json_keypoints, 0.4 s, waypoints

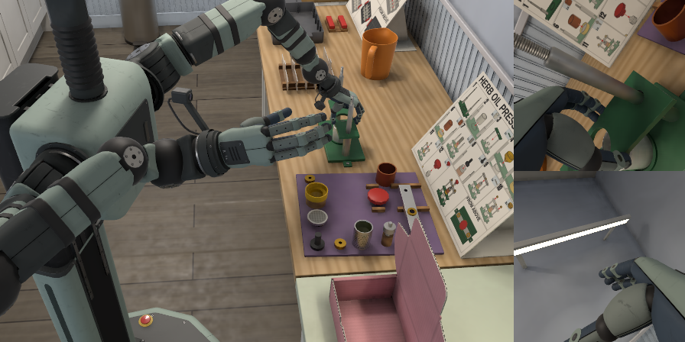R 475 -134 604, 70 70 11, 61 -67 42, 81, tips 13 -10 103, 18 89 104, 3 90 105, -11 90 102. L 470 592 96, -2 10 -99, -94 -35 -2, 52, tips 13 -6 105, 20 -71 105, 5 -71 105, -8 -36 47. Base. Camera 584 -730 1032, -21 73 -65, 96 27 -1
{"right": {"points": [390.2, -218.5, 591.5, 444.2, -100.4, 583.1, 505.3, -168.2, 625.6], "thumb": [12.5, -10.3, 103.3], "index": [17.8, 89.0, 104.3], "middle": [3.3, 89.6, 105.3], "ring": [-10.5, 89.9, 102.2]}, "left": {"points": [472.4, 579.0, 215.4, 436.1, 579.2, 95.5, 503.6, 604.0, 96.7], "thumb": [13.2, -6.1, 104.6], "index": [20.1, -70.6, 105.4], "middle": [5.2, -70.8, 105.3], "ring": [-8.4, -35.6, 46.8]}, "base": [0.0, 0.0, 0.000]}

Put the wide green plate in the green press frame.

{"right": {"points": [390.4, -218.7, 591.3, 444.4, -100.6, 583.1, 505.4, -168.4, 625.5]}, "left": {"points": [472.7, 578.9, 212.2, 436.2, 579.1, 92.3, 504.2, 604.0, 93.6], "thumb": [13.1, -5.0, 104.5], "index": [20.1, -71.5, 105.4], "middle": [5.1, -71.8, 105.3], "ring": [-8.4, -35.6, 46.7]}, "base": [0.0, 0.1, 0.000]}
